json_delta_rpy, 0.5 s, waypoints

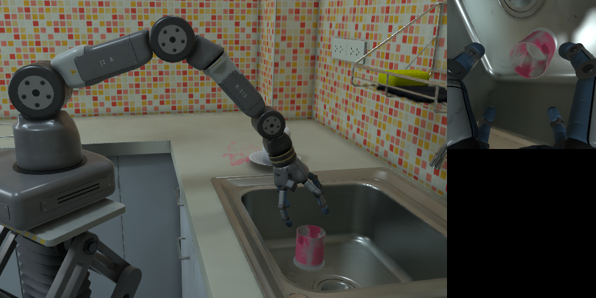R 403 -412 858, 29 -31 -91, 30 93 -22, 108, tips 0 -61 124, 61 0 123, 0 61 124, -60 0 123. Camera -500 -793 1287, 79 54 -29, 56 -83 1

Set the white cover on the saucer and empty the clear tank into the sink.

{"arm": {"position": {"x": -23.6, "y": 25.1, "z": 104.5}, "rotation": {"roll": -4.9, "pitch": -4.7, "yaw": 0.2}, "grip": 0.86, "thumb": {"thumb_x": 0.0, "thumb_y": -0.2, "thumb_z": 0.0}, "index": {"index_x": 0.4, "index_y": 0.0, "index_z": -0.1}, "middle": {"middle_x": 0.0, "middle_y": 0.4, "middle_z": -0.1}, "ring": {"ring_x": -0.4, "ring_y": 0.0, "ring_z": -0.1}}}
